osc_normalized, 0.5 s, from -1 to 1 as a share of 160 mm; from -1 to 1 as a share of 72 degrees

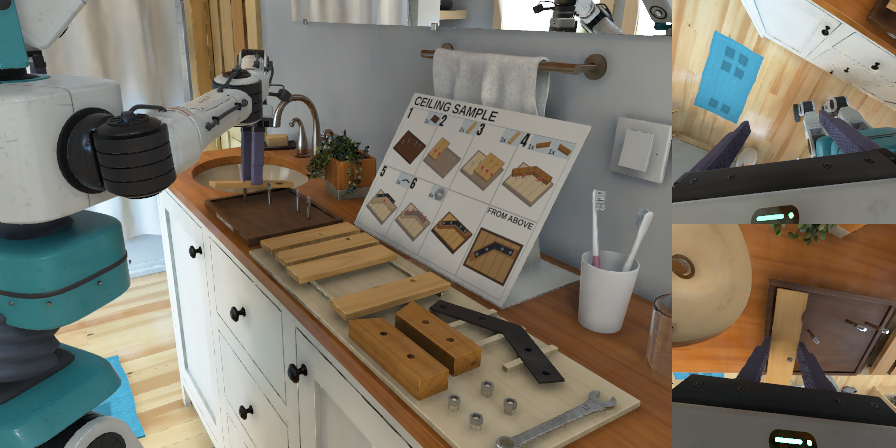R 566 -68 64, -21 -5 -98, -56 -81 17, 49. L 290 300 223, 0 0 -100, 0 -100 0, 128. Base. Camera -497 -796 439, 84 41 -36, 43 -90 -1

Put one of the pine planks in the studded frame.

[-0.007, -0.002, 0.025, 0.032, -0.127, 0.001, 0.39, 0.000, 0.000, 0.000, 0.000, 0.000, 0.000, -1.00, 0.000, 0.000, 0.000]
